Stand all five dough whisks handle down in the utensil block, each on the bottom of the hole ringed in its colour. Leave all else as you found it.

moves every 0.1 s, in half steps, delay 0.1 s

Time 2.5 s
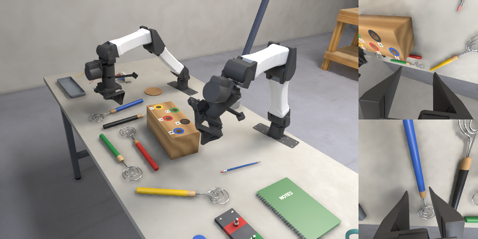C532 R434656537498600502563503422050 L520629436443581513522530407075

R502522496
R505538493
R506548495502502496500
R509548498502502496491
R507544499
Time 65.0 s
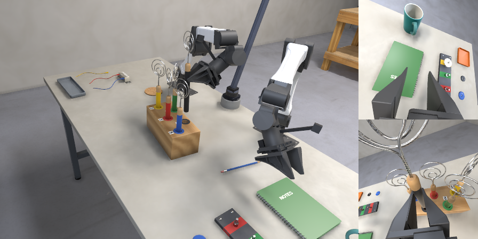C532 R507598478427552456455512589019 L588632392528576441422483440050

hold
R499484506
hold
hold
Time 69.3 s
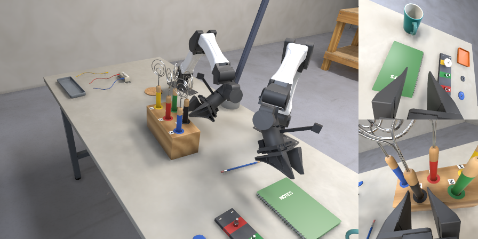C532 R511632478426552457455509589042 L588632392528576441422483440050

R575472537493484479500
R567472538493482479500
R555480535493486482500
R543488530496490485500
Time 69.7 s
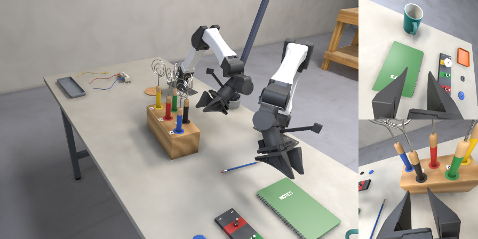C532 R524629485436558450448515584042 L588632392528576441422483440050

R528494521498494491500
hold
hold
hold
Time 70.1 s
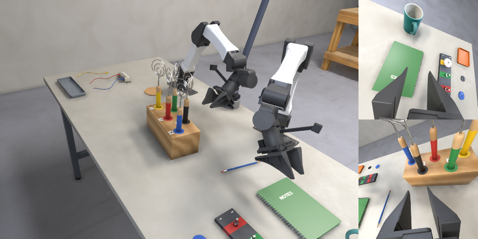C532 R530628488441560446445519581042 L588632392528576441422483440050

hold
hold
hold
hold
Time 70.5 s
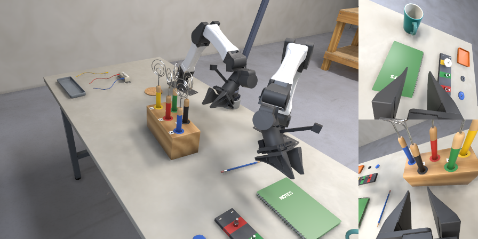C532 R530628488441560446445519581042 L588632392528576441422483440050

hold
hold
hold
hold
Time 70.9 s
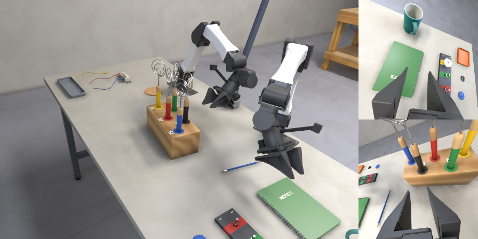C532 R530628488441560446445519581042 L588632392528576441422483440050

done
